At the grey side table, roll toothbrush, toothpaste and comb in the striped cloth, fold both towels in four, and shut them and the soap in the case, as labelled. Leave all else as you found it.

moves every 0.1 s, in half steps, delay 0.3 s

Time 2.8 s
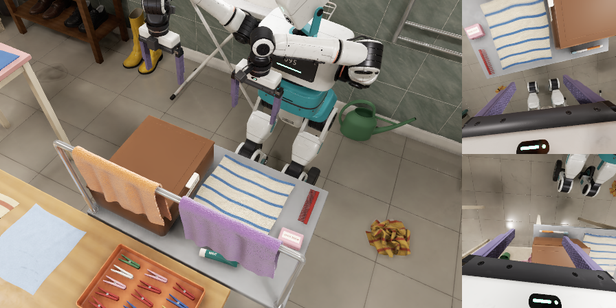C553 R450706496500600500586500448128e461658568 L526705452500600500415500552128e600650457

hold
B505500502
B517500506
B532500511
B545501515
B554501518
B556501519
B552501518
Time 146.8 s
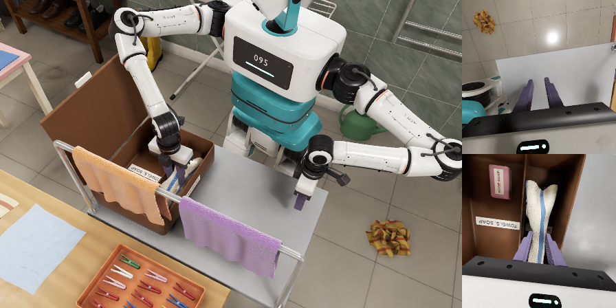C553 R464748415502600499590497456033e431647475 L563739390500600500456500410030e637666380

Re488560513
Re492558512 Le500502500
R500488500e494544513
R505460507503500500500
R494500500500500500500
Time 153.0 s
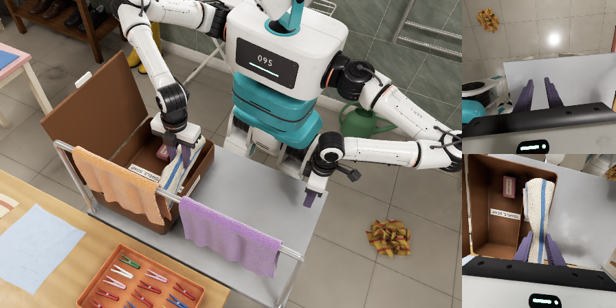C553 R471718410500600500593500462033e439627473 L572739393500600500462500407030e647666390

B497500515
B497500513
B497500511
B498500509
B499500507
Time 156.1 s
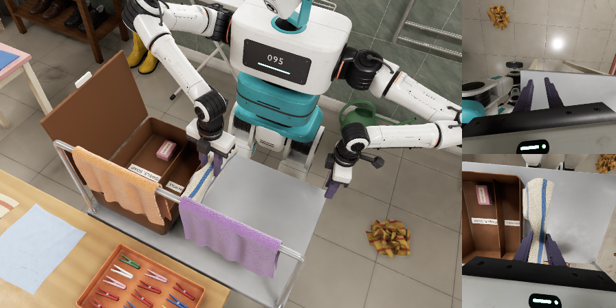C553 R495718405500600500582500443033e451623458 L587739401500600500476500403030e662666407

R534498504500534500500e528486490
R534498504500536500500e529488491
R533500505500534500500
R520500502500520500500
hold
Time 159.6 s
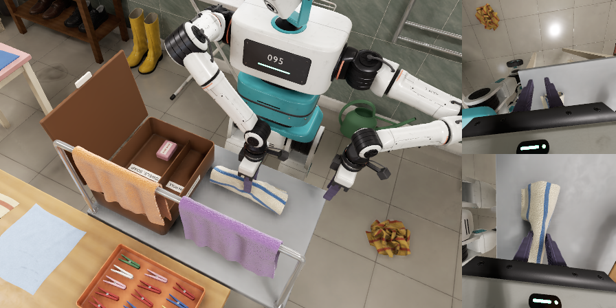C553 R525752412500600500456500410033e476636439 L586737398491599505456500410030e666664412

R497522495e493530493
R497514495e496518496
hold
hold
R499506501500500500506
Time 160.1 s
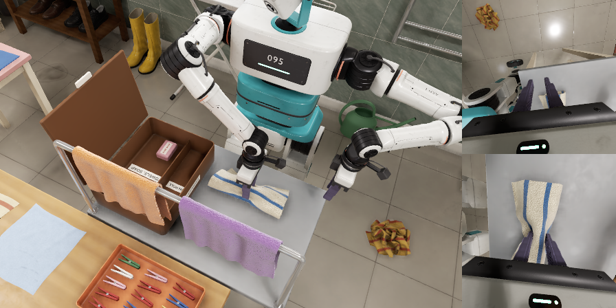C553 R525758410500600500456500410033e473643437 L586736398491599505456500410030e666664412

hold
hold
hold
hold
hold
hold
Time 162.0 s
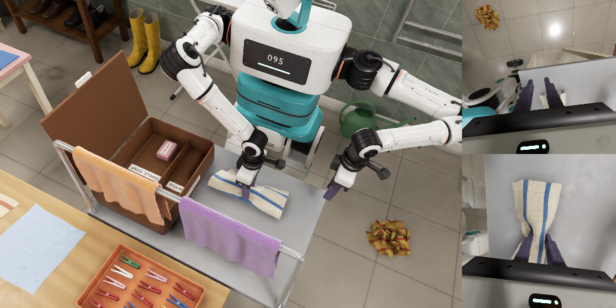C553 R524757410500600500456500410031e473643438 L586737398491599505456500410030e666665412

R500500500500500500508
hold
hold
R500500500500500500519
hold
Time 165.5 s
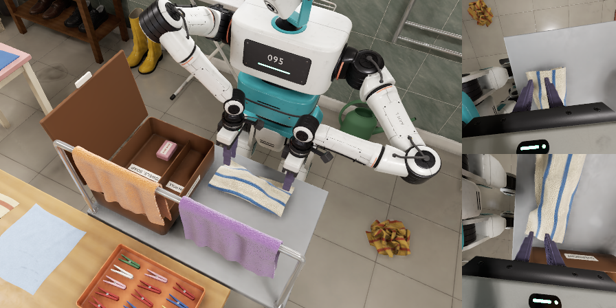C553 R508748437498600496456495410030e461624451 L557748413497600495456495410030e628679386

R519540530496500502500 L510538528
R511536521 L507536517499500501500
R503530508e509528484 L502532504
R500528500e509524487 L500528500
R501526499 L500526500
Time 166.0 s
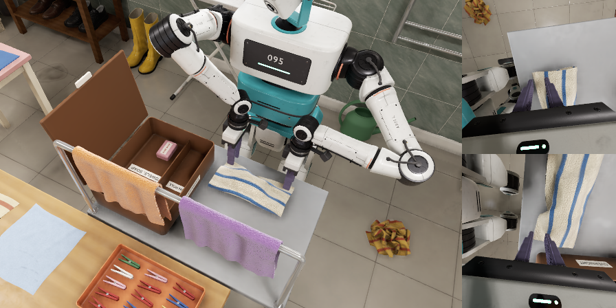C553 R512758444496600492456491411030e468632443 L559758419496600492456492411030e628686388

R501516499 L501516499
L500506500
hold
R499500501
hold
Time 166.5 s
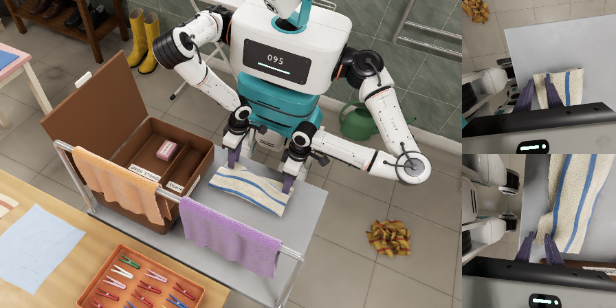C553 R512763444496600492456491411029e469636441 L559763419496600492456491411030e628688389

hold
R500502500 L500502500
R501504499 L500504500
R499506499
R499506499 L500504500
R499506499
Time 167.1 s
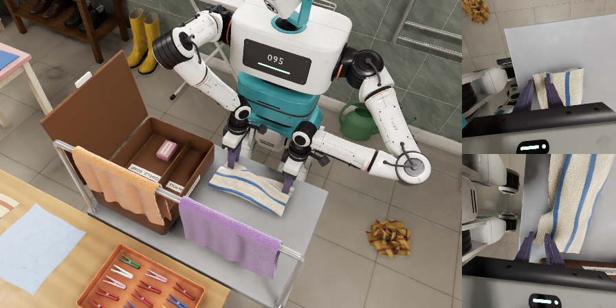C553 R512763444496600492456491411030e469637441 L559763419496600492456491411030e628688389

L500504500
L500506500
hold
L500504500
hold
hold
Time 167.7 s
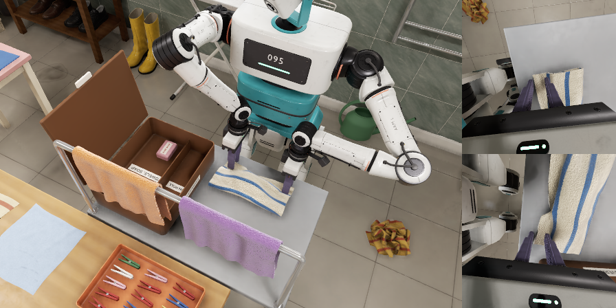C553 R512763444496600493456492411029e469637441 L559763419496600492456491411030e628688389

R499504499500500500496 L500504500501500499494
hold
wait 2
R500504500
hold
R500504500500500500494 L501504501500500500496
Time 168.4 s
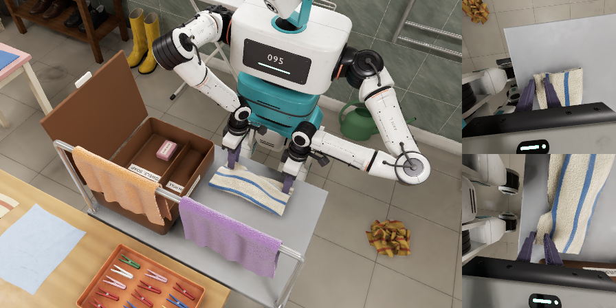C553 R512763444496600492456492411025e469637441 L559763419496600492456491411025e628689389

hold
L501504501
hold
R501504501500500500497 L501506501501500499495
hold
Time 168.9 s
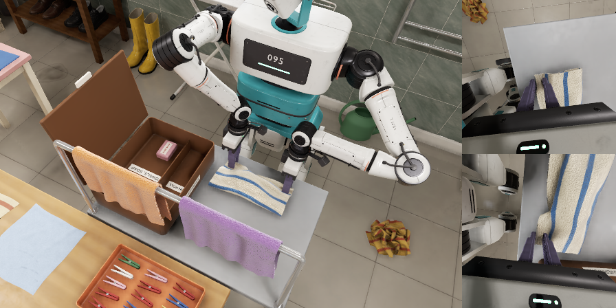C553 R512764444496600492456491411019e469637441 L559763419496600491456490411021e628689389

L501504501
hold
R501504501501500499494 L501504501501500499496
hold
R499506501 L500506500
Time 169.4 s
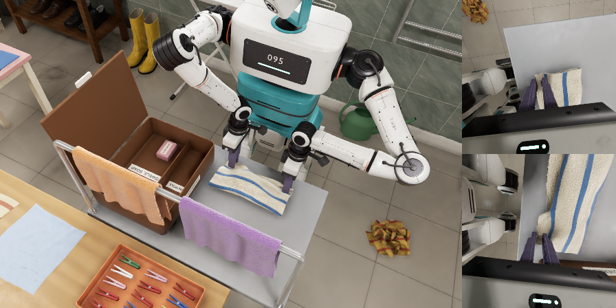C553 R512764444496600491456490411017e469637441 L559763419496600491456490411016e628689389

hold
R499504501501500501497 L501504501503500500495
R499504501501500501505
hold
R500500500500500500500 L500500500500500500500
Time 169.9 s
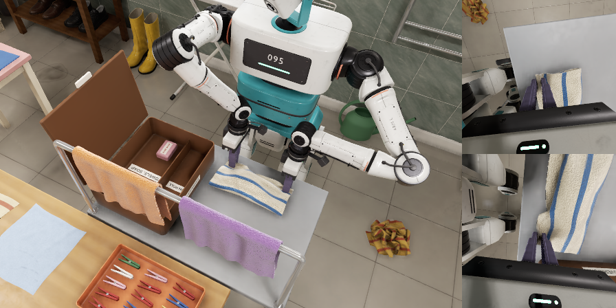C553 R512763444496600491456491411008e469637441 L559763419496600492456491411011e628689389

hold
hold
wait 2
R499492499501500499493 L499492499500500500495
R499482499 L500482497
R500478497 L500478497
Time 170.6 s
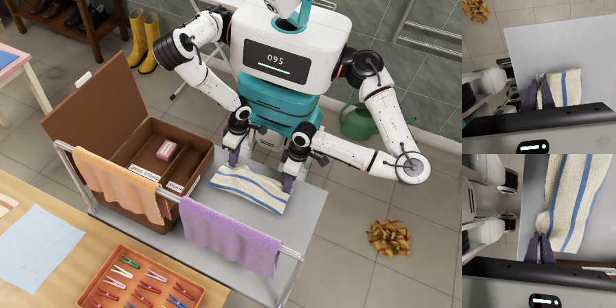C553 R512763444496600491456490411007e469637441 L559763419496600492456491411011e628689389

R500476497 L500476497
R497472495501500499500 L498472493501500499495
R495468490 L495468490501502499495
R495468488503500500500 L494466489501502499500
R495466488503500500500e494464522 L494466489501500499500
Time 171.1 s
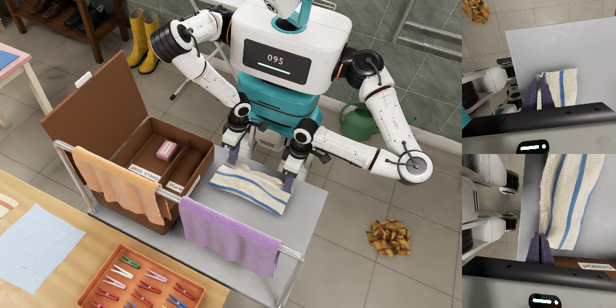C553 R511757443497600492456491411003e467631444 L559757418496600492456492410005e628686388

R492464482503500500500e489466525 L492464485503500497500
R487462478503500500500e480470528 L489462477
R487462475503500497500e475476528 L487460472503500500500
R487462475 L487462472503500500500
R484462467503500500500 L485464468
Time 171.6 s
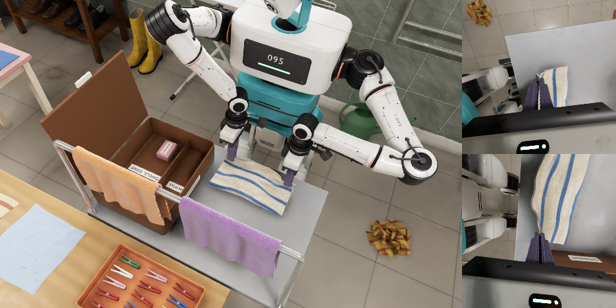C553 R509747438497600494456494410003e464622450 L557747413497600494456494411005e626680385

R481466461 L482466463501500499500
R479466457503500500500 L479466460503500497500
R479468457 L478468459
R476476455503500500500 L478474453503500500500
R476484452504500498500 L477482450504500498500
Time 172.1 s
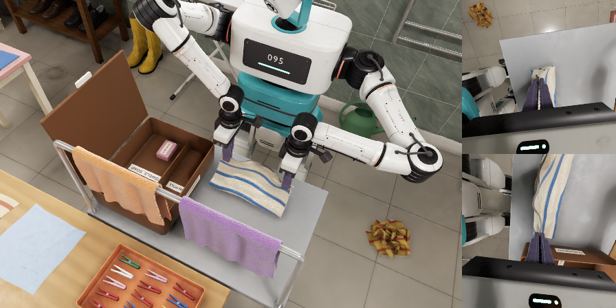C553 R505737429498600497456496410003e456619457 L552737404499600496456496410005e625674384

R476486449504500498500 L474486448504500498500
R473488449504500498500 L473488449504500498500
R475496450504500498500 L476496452
R478504453503500497500 L478504453503500497500
R478508453503500497500 L478510453503500497500
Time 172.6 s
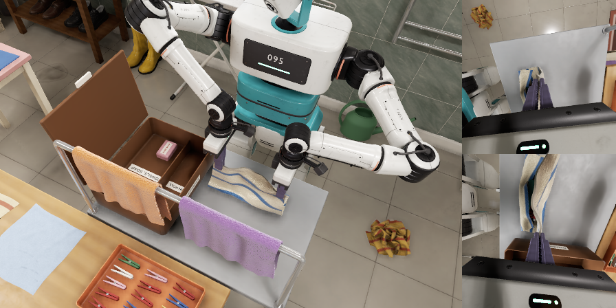C553 R498732416500600500456500410003e451624458 L546732391500600500456500410005e620671382

R476512455504500498500 L479512454504500498500
R479520460 L481518459
R482526463e510524480 L482524463
R484528464501500499500e510526480 L484528464501500499500
R484526467 L484528467
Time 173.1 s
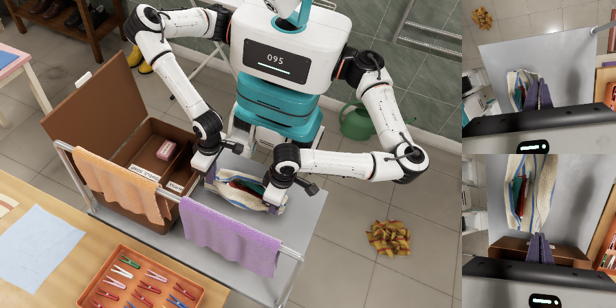C553 R492735404502600504456504410003e450632453 L540734379502600504456504410005e613672381

R489516479 L489518479
hold
hold
R500500500
hold
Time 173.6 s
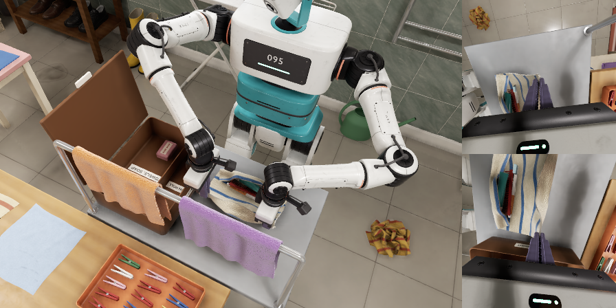C553 R489740397503600505456505410003e451637450 L536740372502600504456505411005e609674381

hold
R495514490503500500500 L497514489504500498500
R489528479506502500500 L492528479
R487536472507502498500 L489534477505500497500
R489534474504500498500 L487534478504500498500
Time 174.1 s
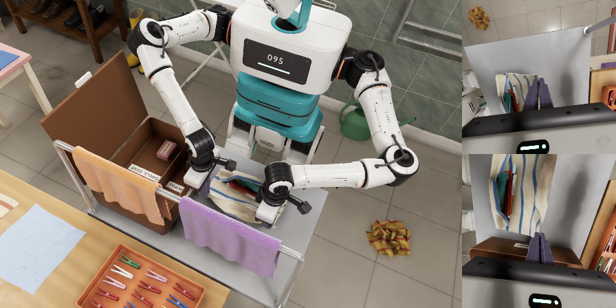C553 R488741396503600505456506410003e452638449 L536741371503600505456506411005e608674381

R492534479503500497500 L490534481504500498500
R492536482504500498500 L492536482505500497500
R491538484505500497500 L492538482505500497500
R491538484505500497500 L492538485505500497500
R495534488505500497500 L494532489504500498500
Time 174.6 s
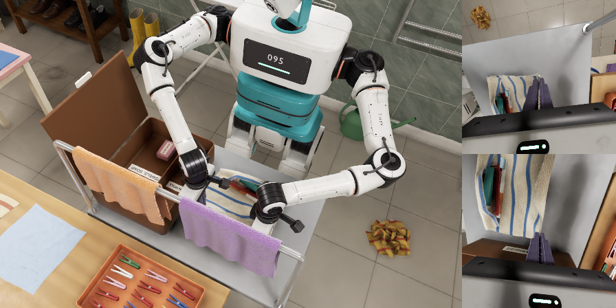C553 R485750390505599510456511411003e455649444 L533750365505599510456512411005e601678381

R497528492504500498500 L495528490504500498500
R495526493504500498500 L497528492504500498500
R497526495504500498510 L497526495504500498510
R498516496503500500505 L498516496501500499503
R500506497500500500508 L500504497500500500506
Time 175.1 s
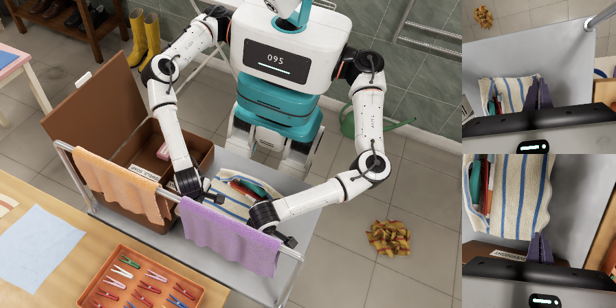C553 R484759387507599515456517412003e459659441 L532759362507599515456517412005e595682383

R500500500
hold
L500500500500500500497
L500500500
hold
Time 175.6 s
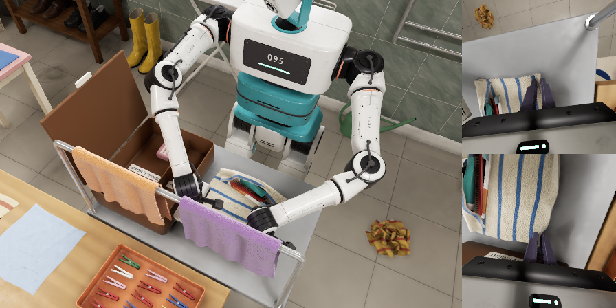C553 R484761386508598516456518412011e460662440 L532761362508598516456518412012e593683383

hold
hold
R500500500500500500505 L500500500500500500507
hold
hold
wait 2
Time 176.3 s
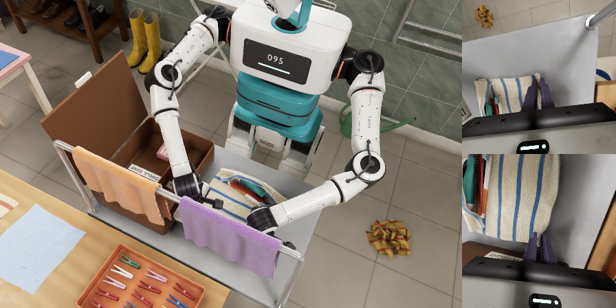C553 R484761386508598516456518412011e460662440 L532761362508598516456518412009e593683383

hold
L499500499
R495498493499500501500 L495496493497500500500
R492494485496500502503 L492492485496500502500
R492492482496500502500 L492492482496500502503
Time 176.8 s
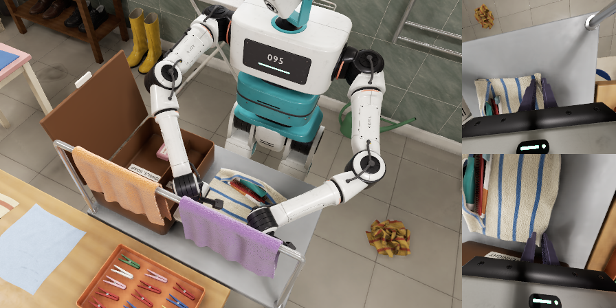C553 R483761386508598516456518412016e460662440 L532761362508598516456518412016e593683383

R492492482496500502500 L491492484496500502500
hold
R500498497 L498498496
hold
hold
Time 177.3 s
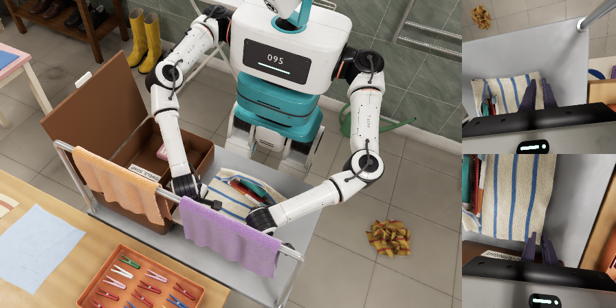C553 R482760383506599513456514411019e461661440 L530759358507599513456515411019e591681383

hold
hold
R503464508495500503505 L505466510495500503505
R508434521490500505506 L511436523490500505507
R522444547492500503500 L524444545492498503500
R534478570497500503506 L535478569
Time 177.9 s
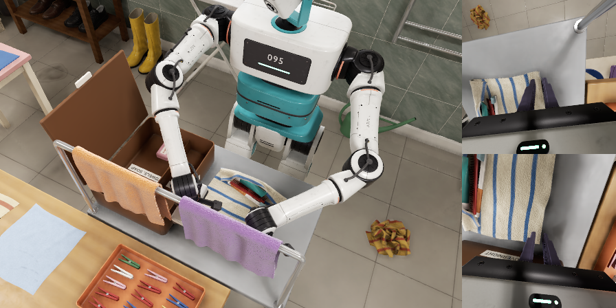C553 R482757383505599512456513411019e459658441 L530757359506599512456513411019e594680382

R538494577499500501500e472466526 L540496579500500500500
R540496579 L540496581
R540494579 L539494583500500500500
R538494580500500500503 L540494581500500500503e548496506
R538494580 L540496581501500501500e544496507
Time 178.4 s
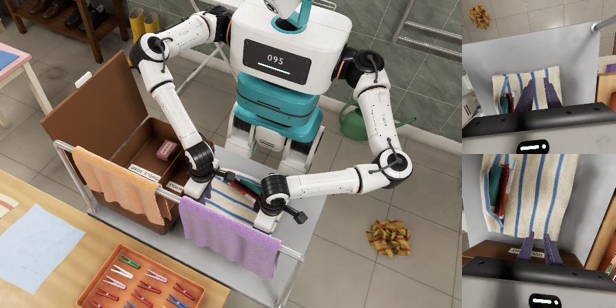C553 R491749400503600506455507411026e450644448 L538749376504600506456507410026e611678382

R538494580500500500500 L540496581500500500500
R538494580 L540496581500500500500
R537496573500500500500 L537496576
R524498545 L524496545
L508500515
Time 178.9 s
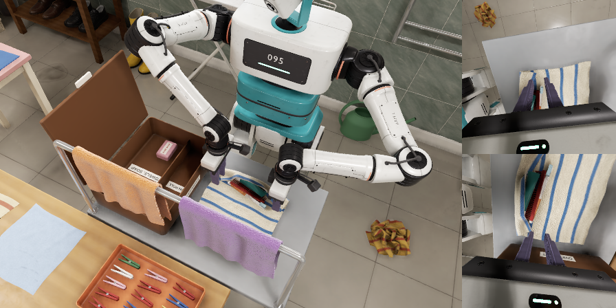C553 R501747422502600505455506411029e450635452 L549747398502600505456505410029e622678384

R499500501
hold
R500502500500498500500 L499502499500502500500
R500514500500486500500 L497514495500514500500
R500528500500474500500 L497528492500524500500
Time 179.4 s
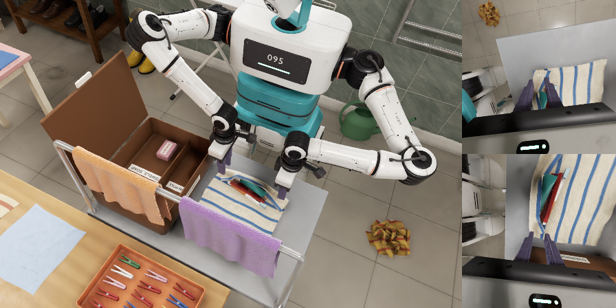C553 R504747428502600505455506411029e450633452 L552747404502600505456506410029e624678384

R499536501500470500500 L497534489500530500500
R497536500500470500500 L497536489500532500500
R497534500500470500500 L495536490500530500500
R499534501500472500500e494538492 L495532490500528500500
R499526501500482500500e490536496 L498526493500518500500
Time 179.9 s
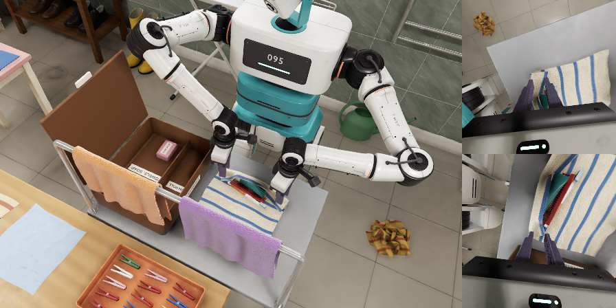C553 R504754428501600506475506403029e451638450 L551754402504600505438506422029e623681385

R499518499 L500518497
R499514499 L500514500
R500514500e496518499 L500514500
Re494516500
R500502500
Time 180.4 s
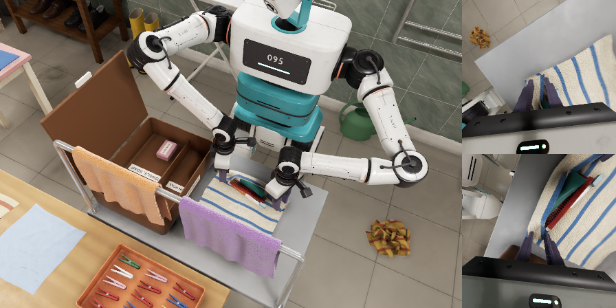C553 R503761428500600506489506401029e450645448 L551761401504600504428506431029e621683385

hold
hold
R499504499 L499504499
R500508497 L499508499
hold
hold
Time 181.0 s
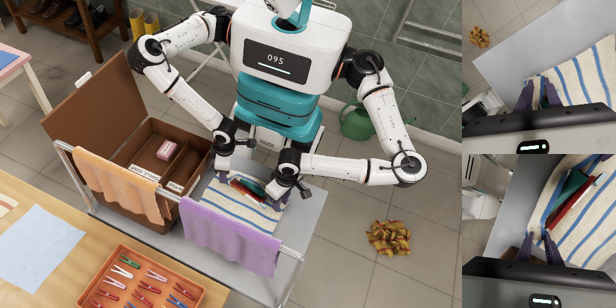C553 R503762428500600506489506401029e449648448 L551762400504600504428506431029e621684385

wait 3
L500504500
hold
R500502497
L499502499
hold
hold
R500502500500500500494 L500502500499500501495
hold
R500504503500500500490 L501502501500500500490
